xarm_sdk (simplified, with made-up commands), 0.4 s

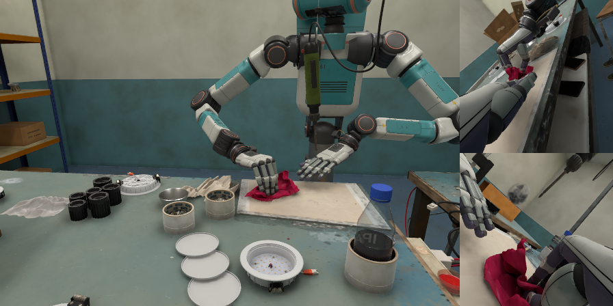R 423 -200 807, 40 41 -82, 57 59 57, 0, tips 15 35 121, 20 49 119, 4 47 123, -13 48 120, -28 50 106. L 294 -48 780, 11 -17 -98, -58 79 -20, 24, tips 56 -104 74, 26 -140 92, 5 -146 102, -18 -142 92, -40 -120 81. Camera 1183 -224 1148, -95 -12 -30, -13 99 -1
right.set_servo_cartesian([422.9, -200.1, 806.6, 144.9, 0.0, 135.6])
right.set_gripper_position(0)
right.move_thumb(15.2, 35.1, 121.0)
right.move_index(20.3, 49.1, 119.2)
right.move_middle(4.1, 47.1, 122.8)
right.move_ring(-12.6, 47.7, 119.9)
right.move_little(-28.0, 50.3, 106.0)
left.set_servo_cartesian([293.6, -47.7, 780.4, -168.3, -0.8, -144.2])
left.set_gripper_position(220)
left.move_thumb(55.6, -103.9, 74.4)
left.move_index(26.5, -140.3, 92.3)
left.move_middle(4.9, -145.8, 101.7)
left.move_ring(-17.7, -142.3, 91.8)
left.move_little(-39.8, -120.1, 81.4)

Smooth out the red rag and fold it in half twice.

right.set_servo_cartesian([422.9, -200.1, 806.1, 145.0, 0.0, 135.6])
right.move_thumb(16.8, 48.3, 116.0)
right.move_index(20.0, 43.0, 116.6)
right.move_middle(4.7, 43.4, 121.1)
left.set_servo_cartesian([356.1, -24.6, 788.2, -166.7, 0.1, -159.3])
left.set_gripper_position(236)
left.move_thumb(55.5, -103.8, 73.9)
left.move_index(27.0, -139.7, 92.7)
left.move_middle(4.9, -150.2, 95.9)
left.move_ring(-17.7, -142.0, 91.3)
left.move_little(-39.7, -119.6, 81.8)
